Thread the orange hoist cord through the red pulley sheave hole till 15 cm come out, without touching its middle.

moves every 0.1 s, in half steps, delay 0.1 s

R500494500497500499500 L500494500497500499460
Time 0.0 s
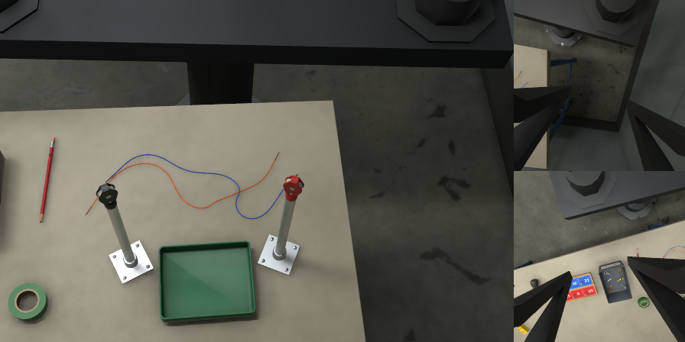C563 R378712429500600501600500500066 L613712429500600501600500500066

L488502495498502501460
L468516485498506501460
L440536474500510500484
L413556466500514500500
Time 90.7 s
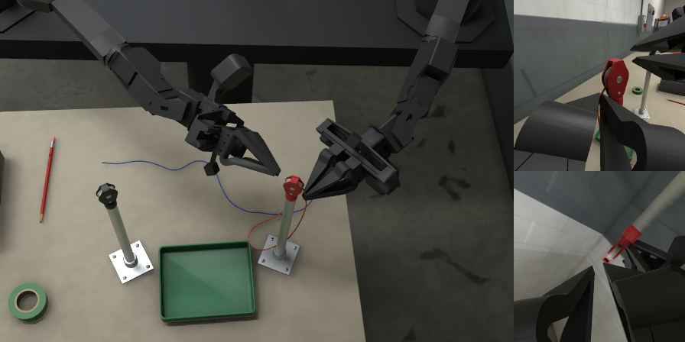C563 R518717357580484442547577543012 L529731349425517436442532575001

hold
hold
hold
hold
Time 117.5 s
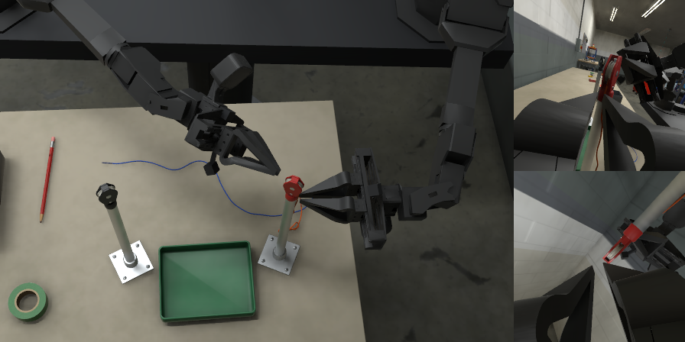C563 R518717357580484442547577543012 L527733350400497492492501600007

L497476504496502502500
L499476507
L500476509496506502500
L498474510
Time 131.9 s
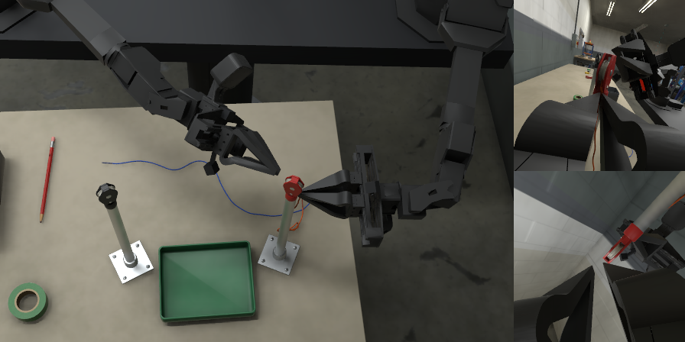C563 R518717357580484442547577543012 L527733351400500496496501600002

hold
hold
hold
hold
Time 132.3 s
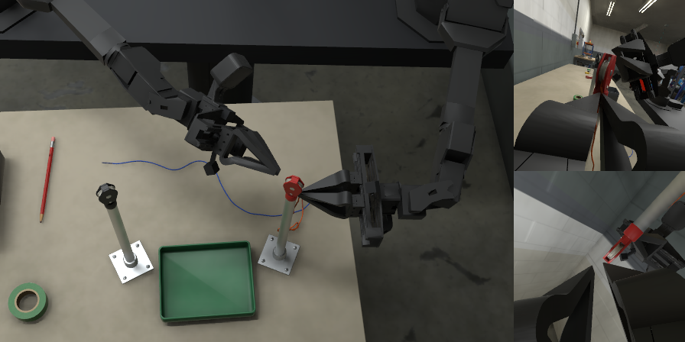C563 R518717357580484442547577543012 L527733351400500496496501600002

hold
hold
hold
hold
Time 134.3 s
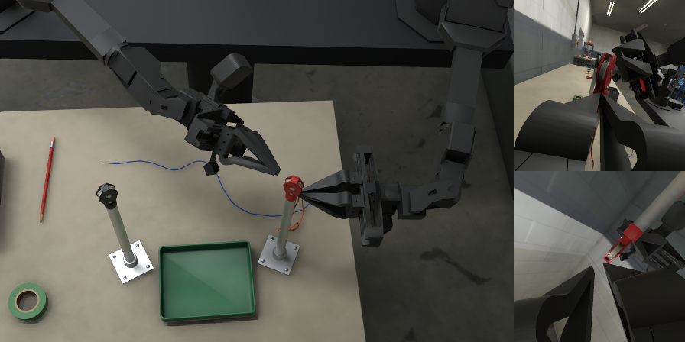C563 R518717357580484442547577543012 L527733351400500496496501600002

hold
hold
hold
hold
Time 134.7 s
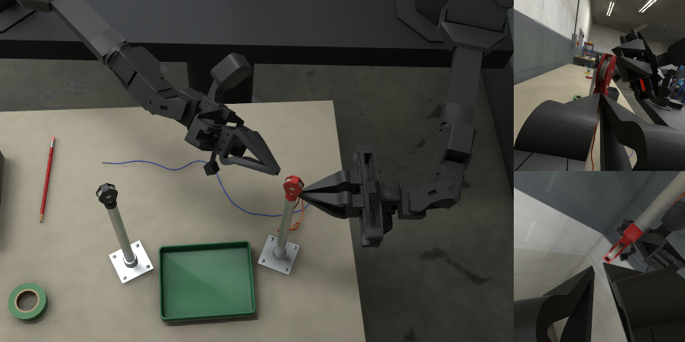C563 R518717357580484442547577543012 L527733351400500496496501600002

hold
hold
hold
hold
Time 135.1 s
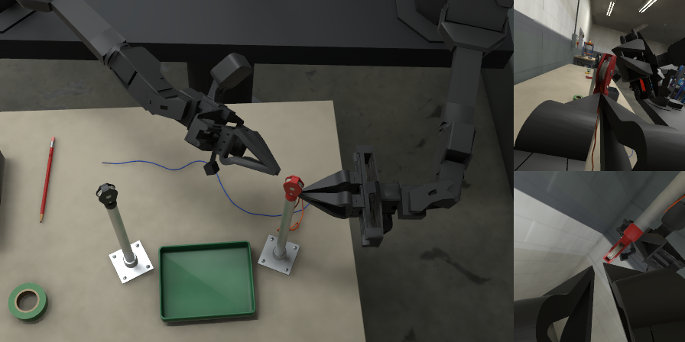C563 R518717357580484442547577543012 L527733351400500496496501600002

hold
hold
L500472500
L503470501
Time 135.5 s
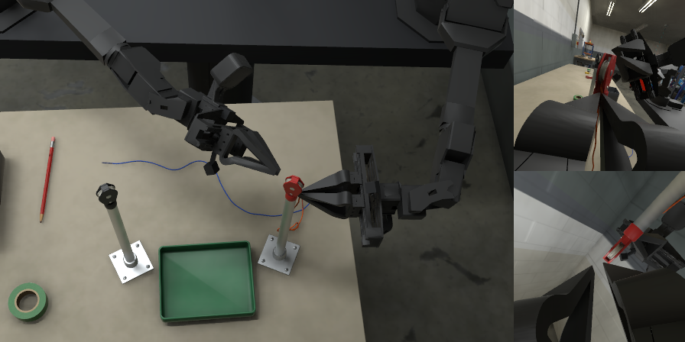C563 R518717357580484442547577543012 L527733351400500496496501600002

L504466500
L505460502494498501500
L504454503489494496500
L504448503481490489500
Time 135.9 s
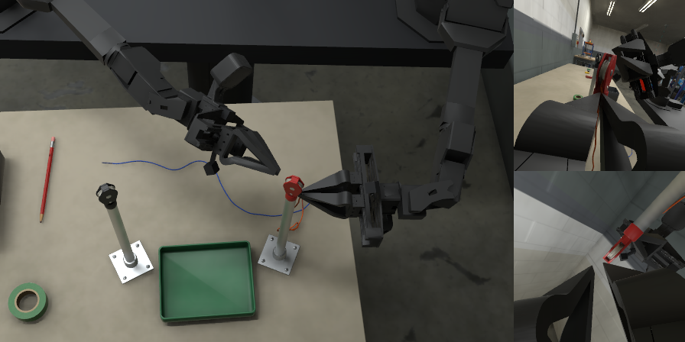C563 R518717357580484442547577543012 L527733351400501496496500600001

L505444504475484481500
L505438506469480475500
L505442504469476471500
L503444505468476469500
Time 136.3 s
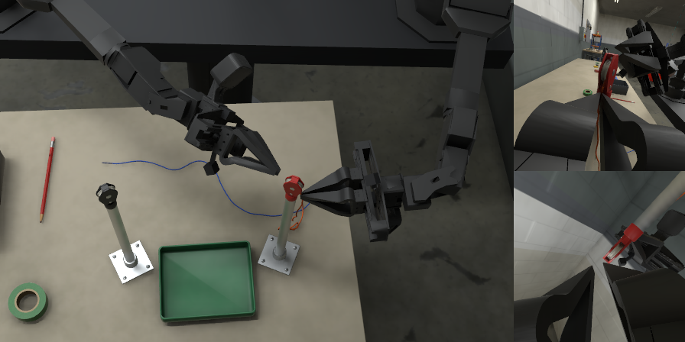C563 R518717357580484442547577543012 L528732350402513485487512598001

L503448505468474469500
L503448505468476469500
L503448505468474469500
L503448505468474469500
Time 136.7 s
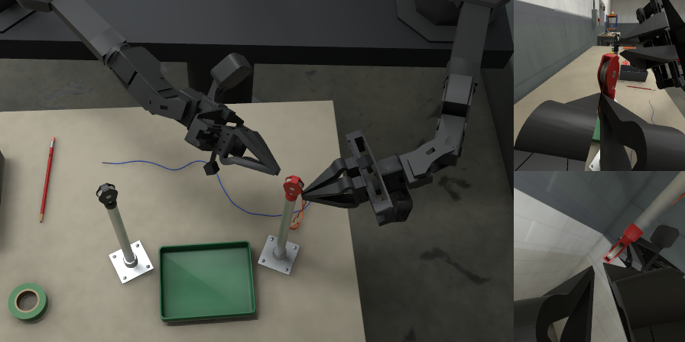C563 R518717357580484442547577543012 L529732349409528470477527594001

L503448505467474470500
L503446505467476470500
L505448506468476469500
L507448505468474469500
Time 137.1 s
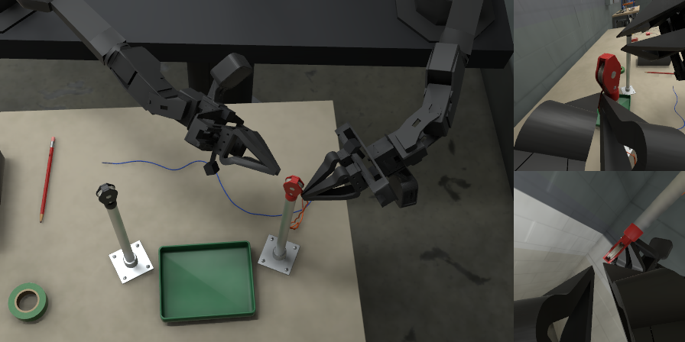C563 R518717357580484442547577543012 L529731349420539454472544585001

L509450504468474469500
L509450504468476469500
L509458504475484477500
L512466501482490487500
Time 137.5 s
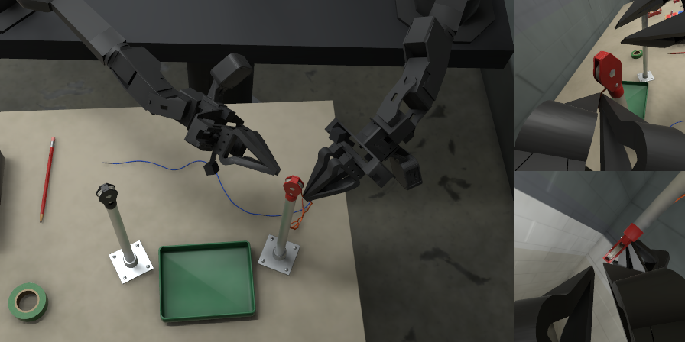C563 R518717357580484442547577543012 L530731349435546440470558576001

L513476498488496495500
L515482495493496499500
L515482495
L519484493
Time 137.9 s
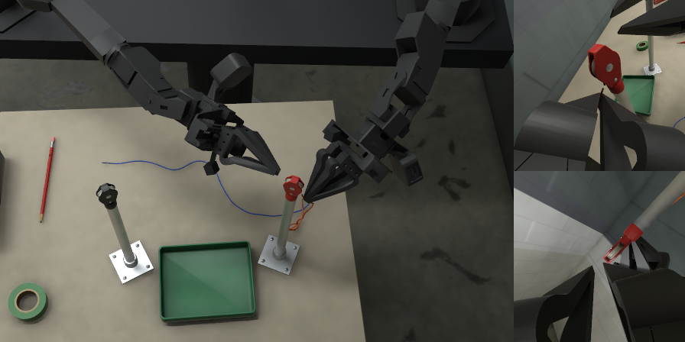C563 R518717357580484442547577543012 L530733349437547438472561574001

L521484492
hold
L520482490
hold
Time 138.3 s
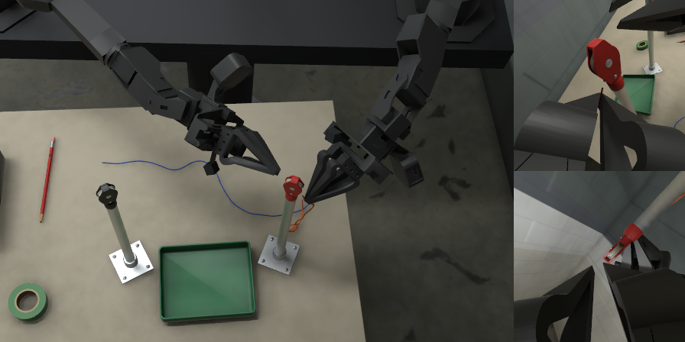C563 R518717357580484442547577543012 L531733349437546438472561574001

hold
hold
hold
hold
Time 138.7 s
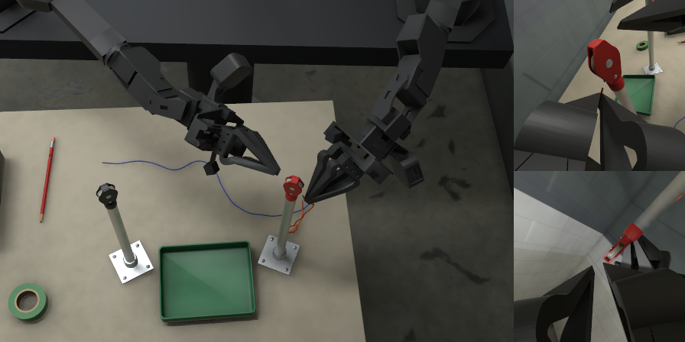C563 R518717357580484442547577543012 L531733349437546438472561574001

hold
hold
hold
hold
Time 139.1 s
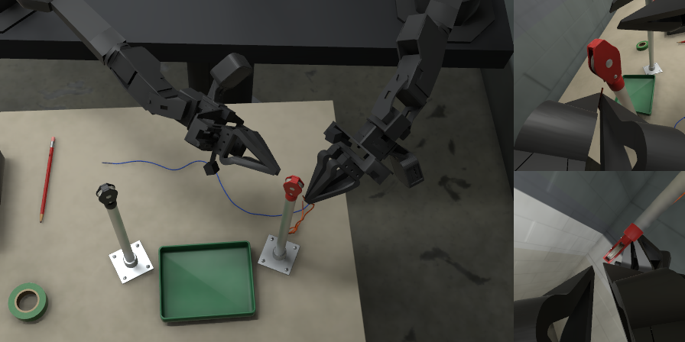C563 R518717357580484442547577543012 L531733349437546438472561574001

hold
hold
L524480490
L529478490496498502500
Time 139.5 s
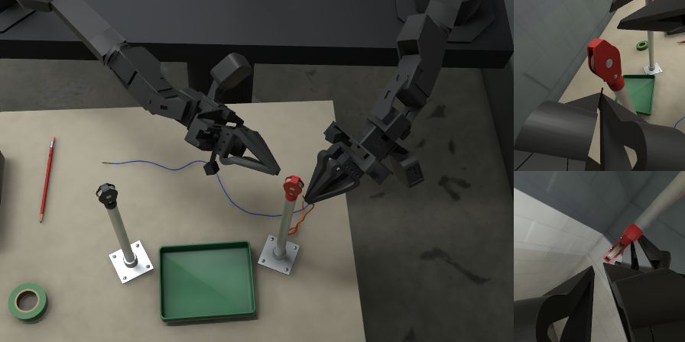C563 R518717357580484442547577543012 L531733349437546438472561574001

L535476489
L537474488
L539472489496498502500
L539470489
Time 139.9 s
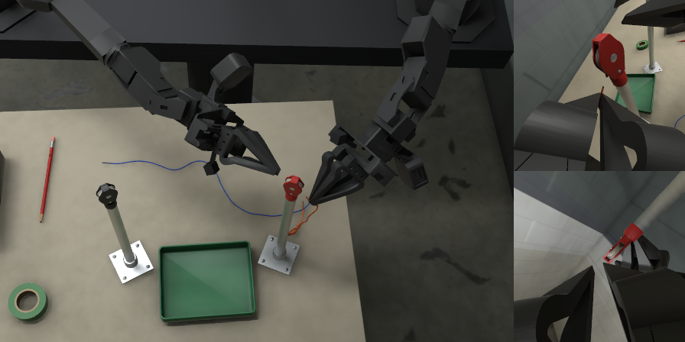C563 R518717357580484442547577543012 L533733348436547439472561575001

L537468488495498503500
hold
hold
L529468490
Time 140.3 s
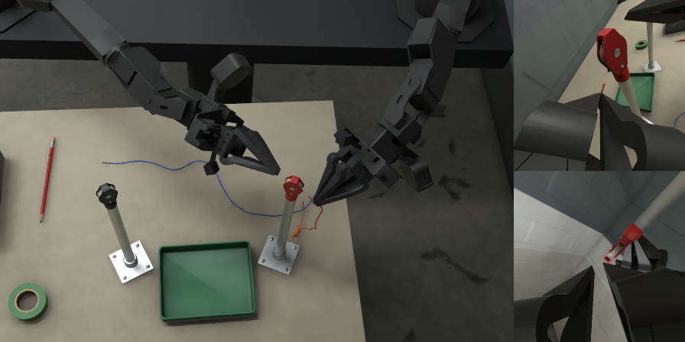C563 R518717357580484442547577543012 L534733348435546440473560575001

hold
hold
hold
hold
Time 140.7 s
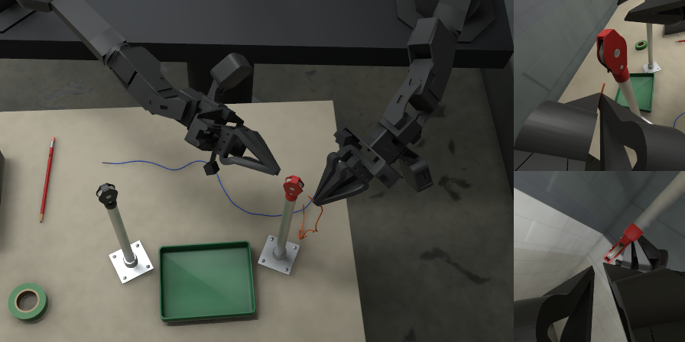C563 R518717357580484442547577543012 L534733348435546440473560575001

hold
hold
hold
hold
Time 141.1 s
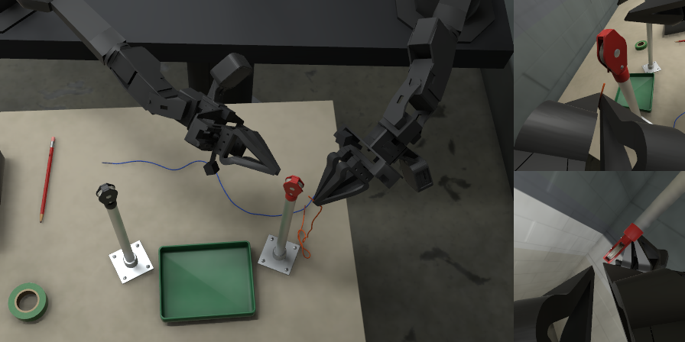C563 R518717357580484442547577543012 L534733348435546440473560575001

hold
hold
hold
hold
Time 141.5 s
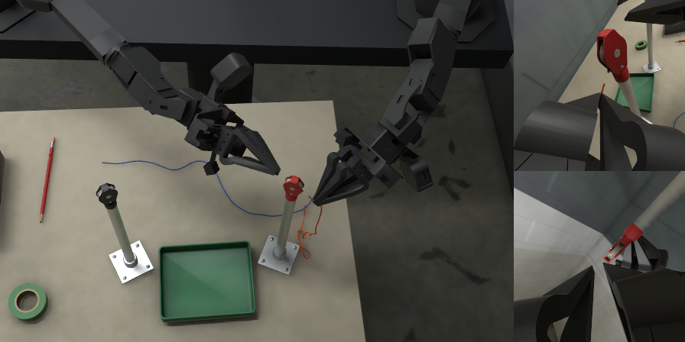C563 R518717357580484442547577543012 L534733348435546440473560575001

hold
hold
hold
hold
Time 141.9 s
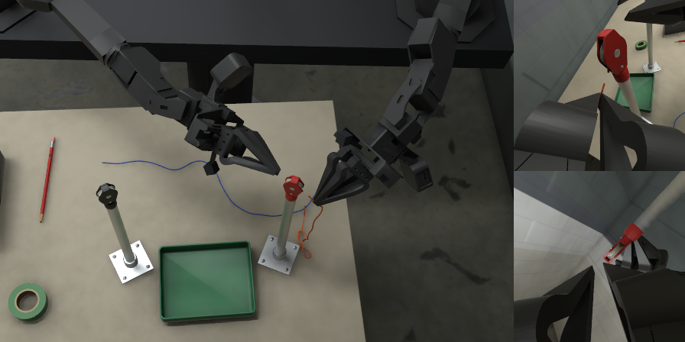C563 R518717357580484442547577543012 L534733348435546440473560575002

hold
hold
hold
hold
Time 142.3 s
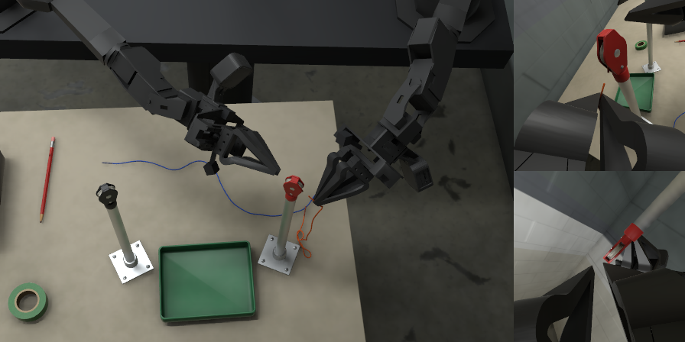C563 R518717357580484442547577543012 L534733348435546440473560575001

hold
hold
hold
hold
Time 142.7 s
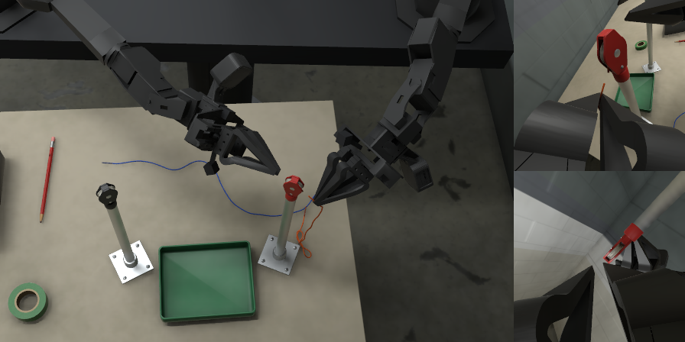C563 R518717357580484442547577543012 L534733348435546440473560575002

hold
hold
hold
hold
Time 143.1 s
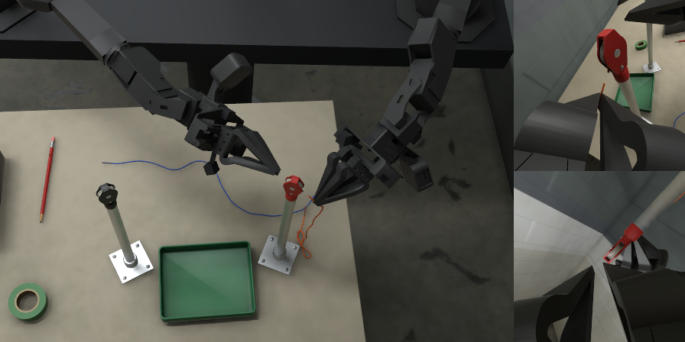C563 R518717357580484442547577543012 L534733348435546440473560575001

hold
hold
hold
hold
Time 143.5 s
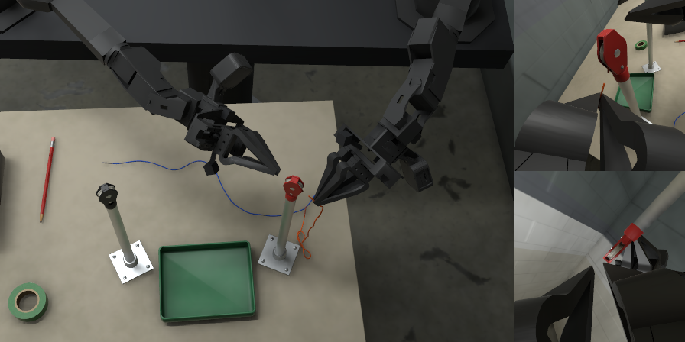C563 R518717357580484442547577543012 L534733348435546440473560575001

hold
hold
hold
hold
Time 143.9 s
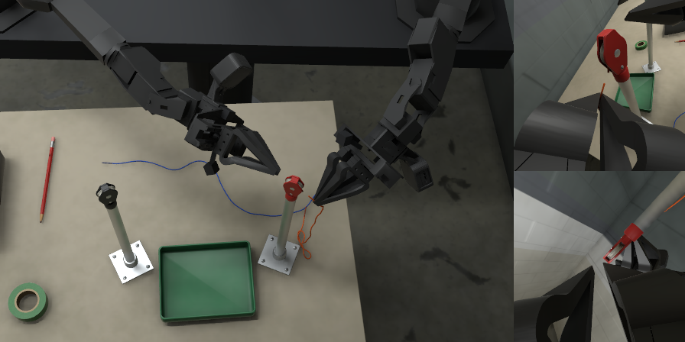C563 R518717357580484442547577543012 L534733348435546440473560575001

hold
hold
hold
hold
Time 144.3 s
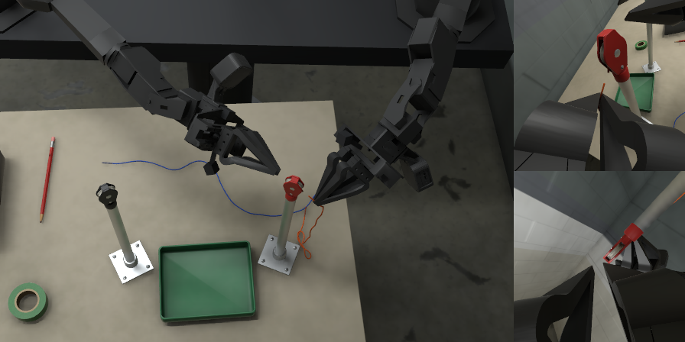C563 R518717357580484442547577543012 L534733348435546440473560575002

hold
hold
hold
hold
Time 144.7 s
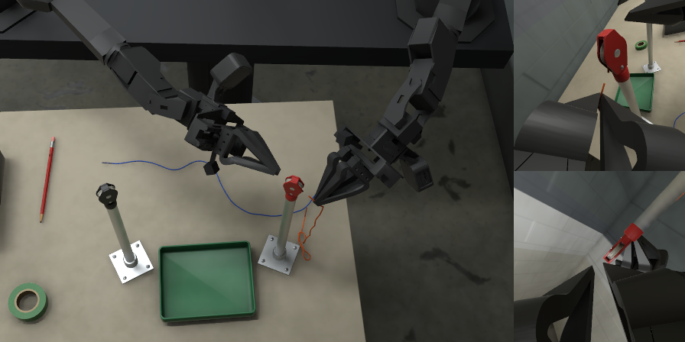C563 R518717357580484442547577543012 L534733348435546440473560575001

hold
hold
hold
hold
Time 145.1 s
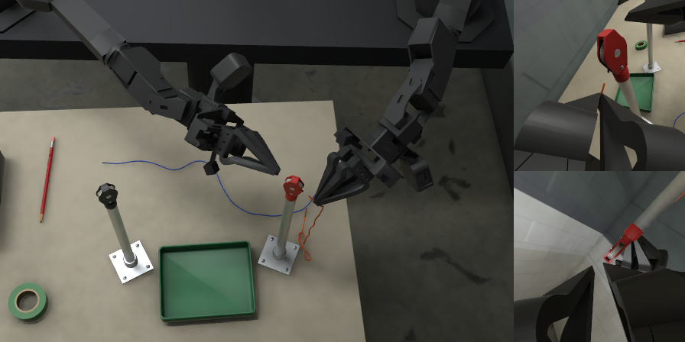C563 R518717357580484442547577543012 L534733348435546440473560575001

hold
hold
hold
hold
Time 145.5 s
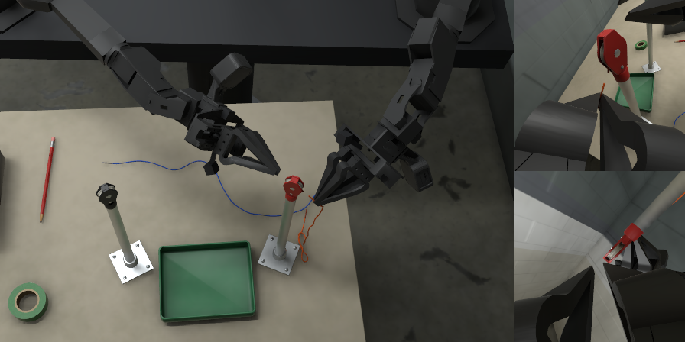C563 R518717357580484442547577543012 L534733348435546440473560575001

hold
hold
hold
hold
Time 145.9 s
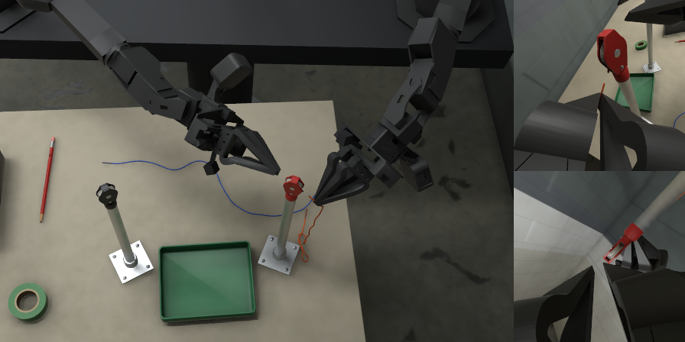C563 R518717357580484442547577543012 L534733348435546440473560575001

hold
hold
hold
hold
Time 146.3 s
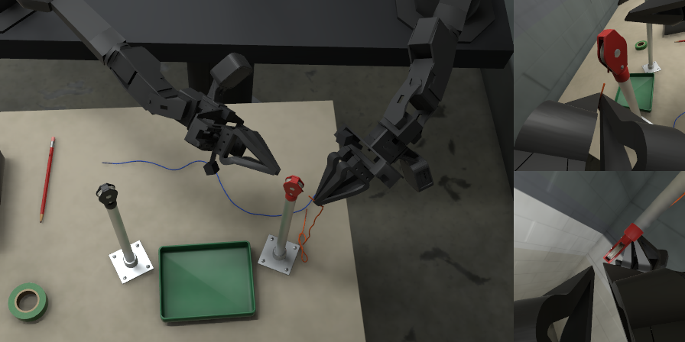C563 R518717357580484442547577543012 L534733348435546440473560575001

hold
hold
hold
hold
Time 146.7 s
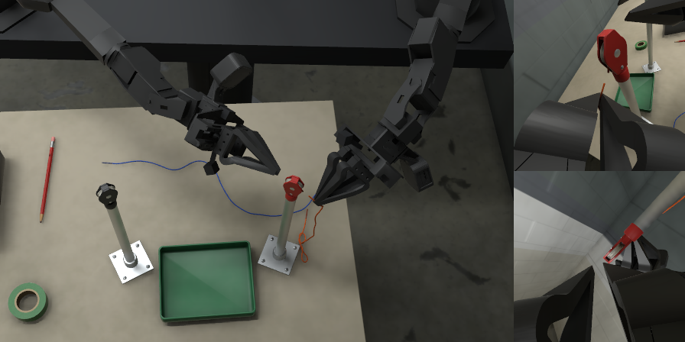C563 R518717357580484442547577543012 L534733348435546440473560575001

hold
hold
hold
hold
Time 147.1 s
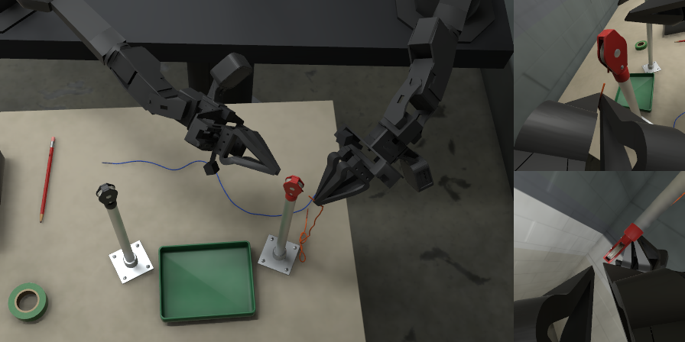C563 R518717357580484442547577543012 L534733348435546440473560575001

hold
hold
hold
hold
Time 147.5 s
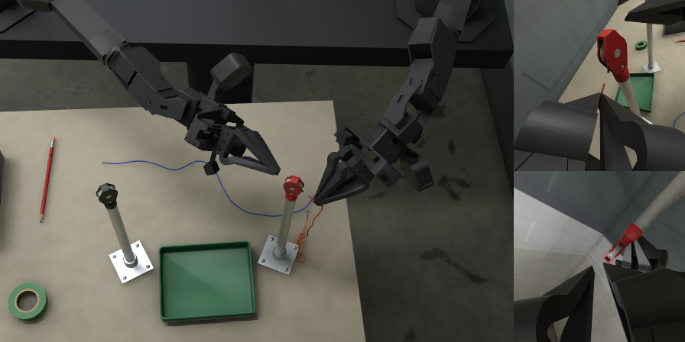C563 R518717357580484442547577543012 L534733348435546440473560575002

hold
hold
hold
hold
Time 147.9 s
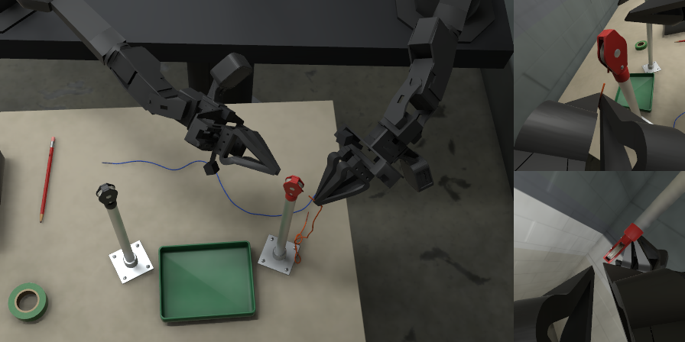C563 R518717357580484442547577543012 L534733348435546440473560575001

hold
hold
hold
hold
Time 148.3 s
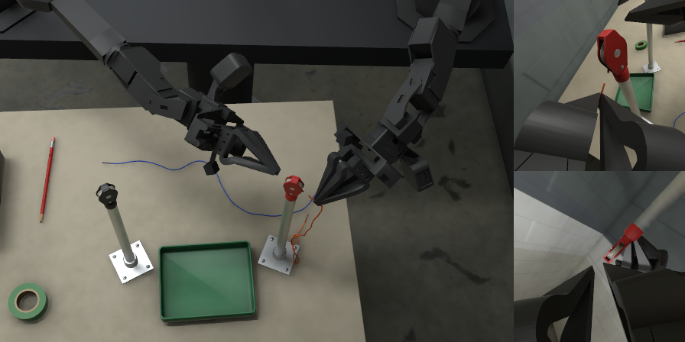C563 R518717357580484442547577543012 L534733348435546440473560575001

hold
hold
hold
hold
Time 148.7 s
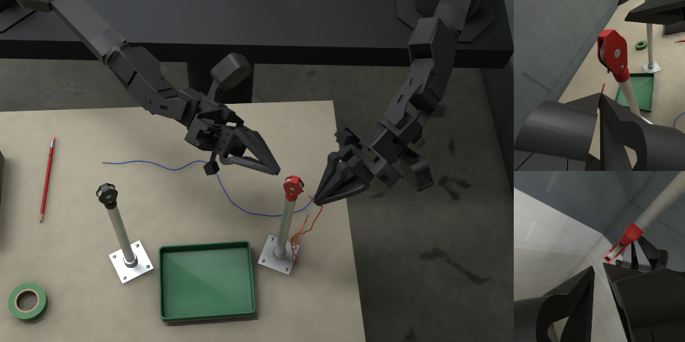C563 R518717357580484442547577543012 L534733348435546440473560575001

hold
hold
hold
hold
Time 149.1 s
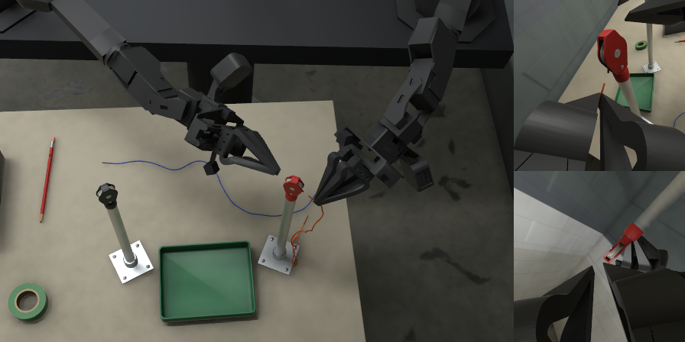C563 R518717357580484442547577543012 L534733348435546440473560575001

hold
hold
hold
hold
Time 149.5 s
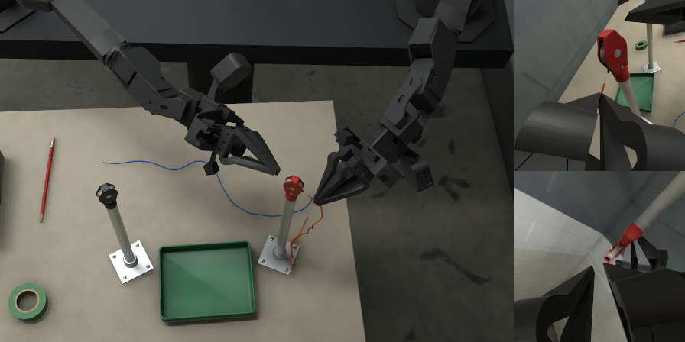C563 R518717357580484442547577543012 L534733348435546440473560575001

hold
hold
hold
hold
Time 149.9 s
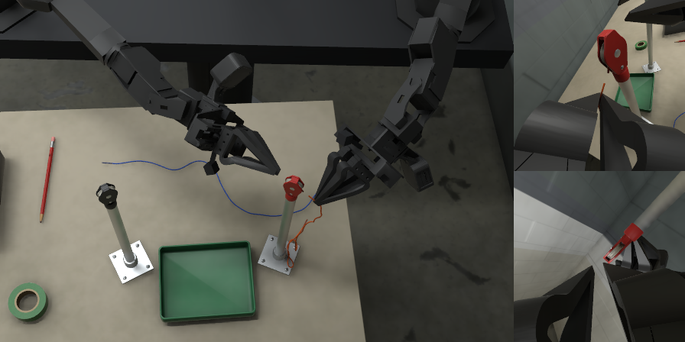C563 R518717357580484442547577543012 L534733348435546440473560575001

hold
hold
hold
hold
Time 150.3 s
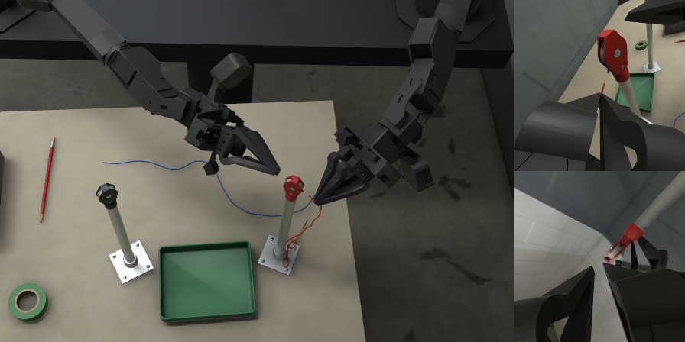C563 R518717357580484442547577543012 L534733348435546440473560575001

hold
hold
hold
hold
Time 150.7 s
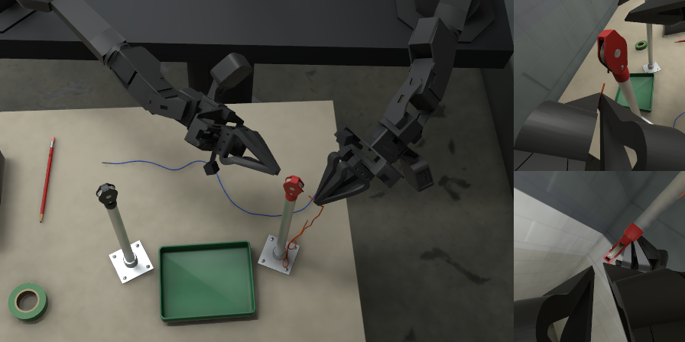C563 R518717357580484442547577543012 L534733348435546440473560575002

hold
hold
hold
hold
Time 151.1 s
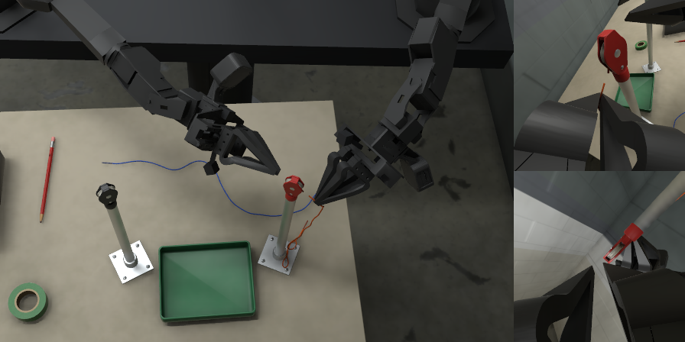C563 R518717357580484442547577543012 L534733348435546440473560575001

hold
hold
hold
hold
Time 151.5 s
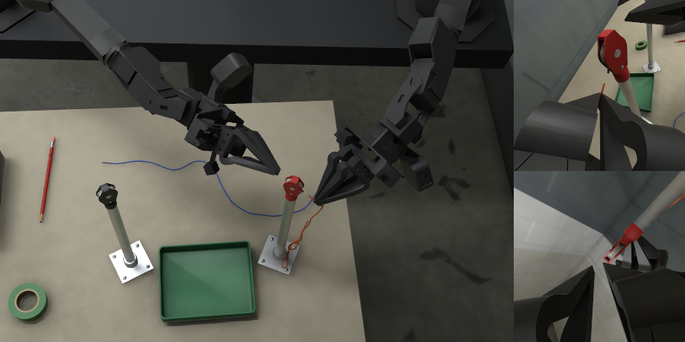C563 R518717357580484442547577543012 L534733348435546440473560575001

hold
hold
hold
hold
